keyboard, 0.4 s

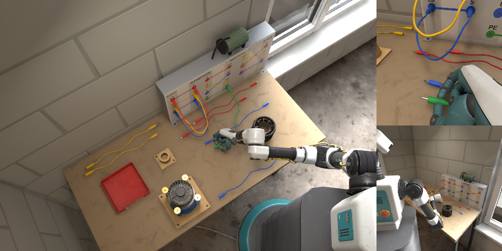R 72 1392 479, -46 81 -36, -52 8 85, 0, tips 17 34 106, 19 56 108, 7 44 65, -10 40 58, -21 41 53. Base. Camera 1418, -4 92 39, 100 5 0

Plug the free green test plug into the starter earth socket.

> d8 r13 w42 k11 e21 l1 x1 middle 0 1 -1 ring 0 1 -2 little 0 1 -1
